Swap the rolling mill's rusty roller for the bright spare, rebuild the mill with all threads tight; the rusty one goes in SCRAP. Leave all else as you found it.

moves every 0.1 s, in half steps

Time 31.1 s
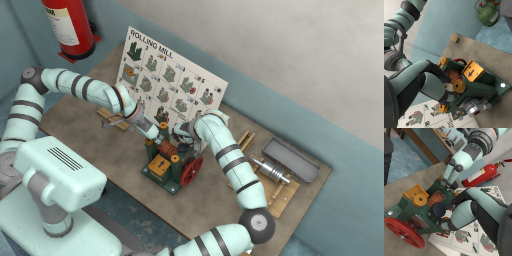C560 R493784405500600499419501558018t516517605i513558605m505536562e540748327 L470784406513597518419500558017t511483605i513442605m506464562e379751439

R516496535i499502500e486500528 L479496458
R512496543t492504500 L486496451t506496500
R533498511t491512499i500501500 L465496486t507490499
R552498472t494514499 L445498530t504490499
R521496458t499505499 L473498537t500497499
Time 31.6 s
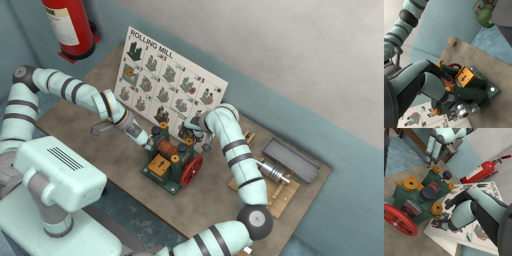C560 R502784408500600500419500558016t511519604i513560605m505536562e540749327 L461784403514597518419500558017t514481604i513440605m506464562e371750439

R482496461t501500500 L514496532t499500500
R479498461t502498500 L521496536
R487500462 L515498541
R470500492i501492500 L531500509t499501500i499510499
R451498528i501492499 L546498472i500510499
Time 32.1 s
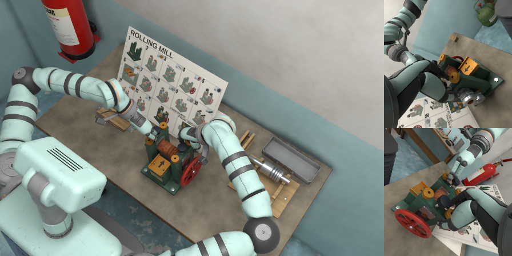C560 R496784401500600500419500558017t512519604i513561605m505536562e542748322 L467783409513598518419500559017t513481604i513438605m506464562e375752439

R476496535i500497500 L520496463i500503500
R510496527i500501500 L485496469i500499500
R514496537 L479496458
R512496543t492505500 L484498450t506496500
R533498511t491512499 L465498486t507489500
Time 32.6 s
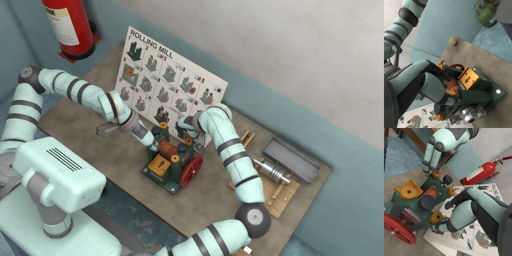C560 R496783411500600499419501558026t514509605i513560605m505536562e538749331 L467783399513597518419500558023t511488605i513440605m506464562e379750439

R550498471t496513499 L448498530
R521496458t500504499e519496461 L474496539t500498500
R483496460500500500500t502500500e511492475 L512496531
R481498460t502498500 L520498535
R487498462i501495500 L515498541i499504500
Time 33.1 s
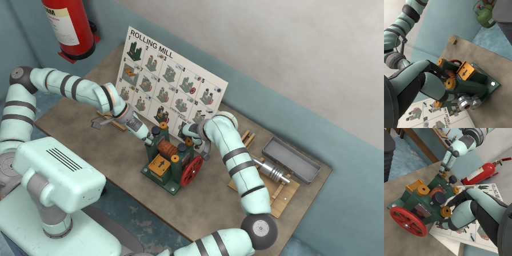C560 R499783402500600500419500559019t512520604i512567606m505536562e542748322 L463783408513598517419501559021t513481605i513432606m506464562e372751439

R469498495i501492499 L533498511i499510500
R450498529i501492499 L547498473i500510499
R475496533i500497500 L520498463i500503500
R510496527i500500501 L484496467i500499500
R516496535t497502500i500501500 L478496456
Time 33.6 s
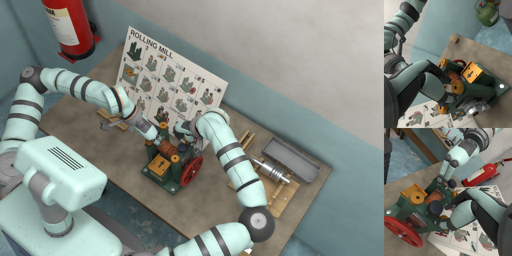C560 R494784406500600499419500559020t520515605i513559606m505536562e540748327 L468783405513597518419500558020t508485605i512441605m506464562e378751439

R509496546t492504500i500501500 L486496451t505496500
R518498521t491511499 L467498489t504491499
R527500483t497512499 L445500533498500501500
R509496464t500504500 L472498540492500506500t500499500
R489496464502504499500t502500500 L516494528484500512500
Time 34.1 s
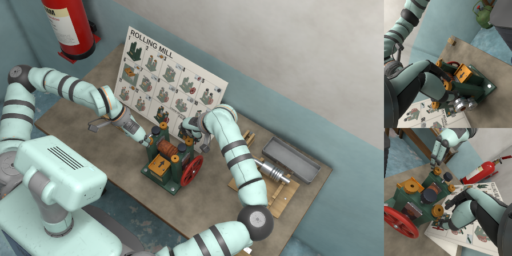C560 R498783408500600500419500558015t510520604i513560605m505536562e540749327 L461783405512598515419501558017t514481604i513439606m506464562e371750439

R491498477500528500500 L532496514479500518500
R498500494498556501500 L527500503477506519500i500504499
R498498501500566500500t501499500e504458475 L513500498485538513500i500504499
R497496500500568500500 L502498499495572504500i500501500
R498494497500568500500 L496496498500588500500
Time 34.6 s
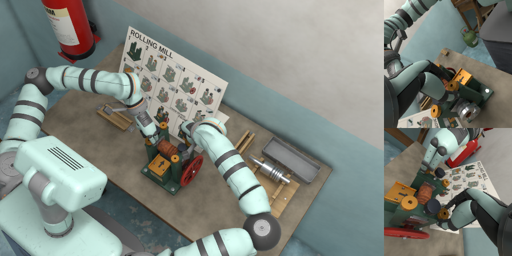C560 R497784405500600499455501589017t513519604i513560605m505536562e542741320 L466783406500600500439500579017t513481605i513440605m506464562e383753439

R498496497500562500500 L498496497500584500500
R499496498503540500500 L500496497500552500500
hold
R499496498500502500500
hold
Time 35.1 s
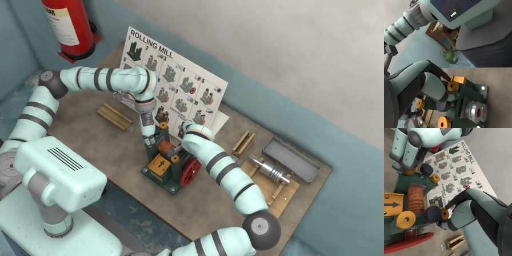C560 R497784405500600500484500599017t513519604i513560605m505536562e541736319 L466783406500600499475500597017t513481605i512440605m506464562e392754437

Rt500503500i500497500 Lt499497500i500503500
Rt500505500i500495500 Lt499495500i500506500
Ri500494500
Rt500504500i500494500 Lt500495500i500506500
Rt500502499i500497499 Lt501496499i501504499
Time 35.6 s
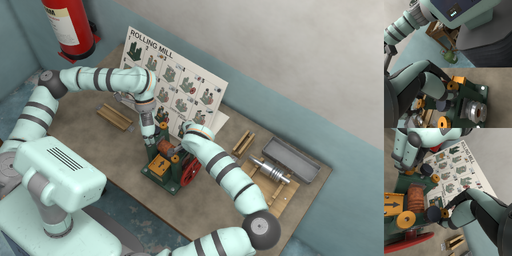C560 R497783405500600500484500599011t513522605i513556606m505536562e541736319 L466783406500600500475500597012t512478605i512444606m506464562e392754437

Rt500508498i501491497m500500499 Lt501490497i502510497m500500498
Rt501514496i502486495m500500497 Lt502485495i503516494m500500497
Rt501517495i502485495 Lt501484495
R498496497500494500500i502485495m500500497 L498496497500496500500t501484495i502516495m500500497
R496498498500458500500m500500497 L498496497500466500500m500500497
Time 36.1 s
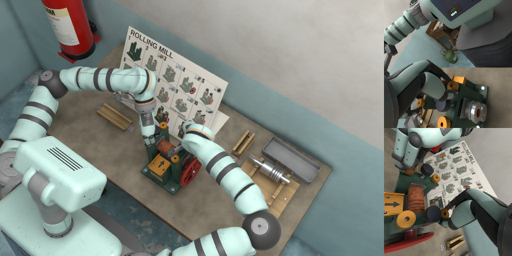C560 R497783405500600500482500598010t513523604i513554605m505536559e541736319 L466783406500600500474500597010t513477604i513445605m506464559e392754437

R497498500499422498500 L499498498500432500500
R499496498500406500500m500500497 L497498500502418499500m500500497
R498498497500402500500 L497496500502416499500
R498498497500402500500 L499496498499416498500
R499498498500402500500t495515496m500500498 L499498498499416498500m500500498
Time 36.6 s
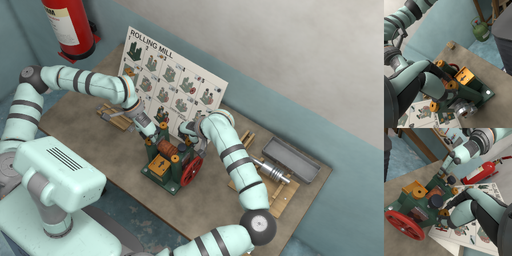C560 R497783405500600499415501552008t519525604i513554605m506536555e540748327 L466783405500600500416500554009t513476604i513445605m506464555e378749439

R500498500500402500500 L497498500500416500500
R500496503500410500500t491513496i503485495m500501498 L499496498500422500500
R500494503500444500500 L499492498499452498500m500499499
R500490503 L498490501
R500490503500496497500t488511496i502485495
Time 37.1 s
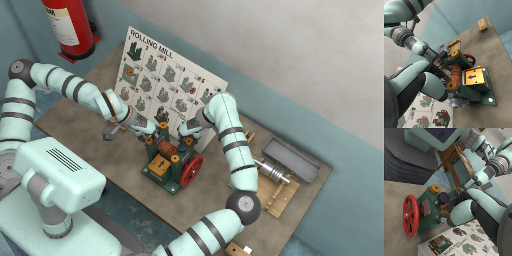C560 R497783404499600500400499493005t521527604i514553605m506537553e533750339 L466782405500600500400500503010t513476604i513445605m506463553e375741438

L498496501
Rt487511496
hold
R497498507
hold
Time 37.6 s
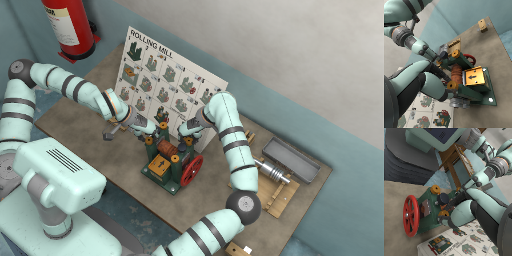C560 R497782404499600500400499492007t515525604i514553605m506537553e533750339 L466782405500600500400500503010t513476604i513445605m506463553e375741438

L498500504
L496500505
hold
hold
hold
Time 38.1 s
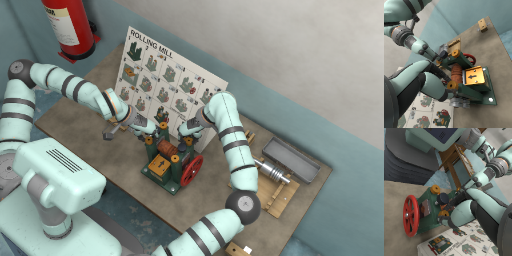C560 R497782404499600500400499492007t515525604i514553605m506537553e533750339 L466782405500600500400500503010t513476604i513445605m506463553e375741438

R497502507500508497500t496507498i501493498
R499504506500514497500t501500500i500499500
R499504506499518498500t500499500i500501500
R499502506499524498500t499498500i500501500
R500500503499544498500t498498500i500501500
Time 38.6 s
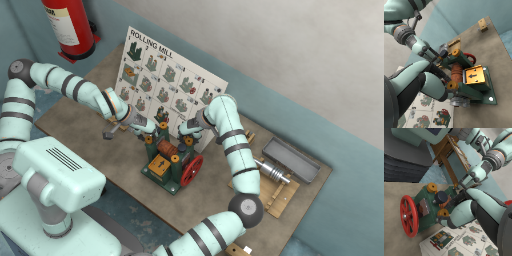C560 R497783405499600499400500510012t517522605i514556606m506537553e535751337 L465783406500600499400500503010t513476604i513445605m506463553e375741438

R499498498500566497500t498498500i500502500
R499498496502578499500t496496500i499504500m500499503
R499496496500574500500t496496500i499505500m500500505e522478452
R498496497500544500500t497497500i499503500m500500505
R499496498501514502500t499499500m500500505
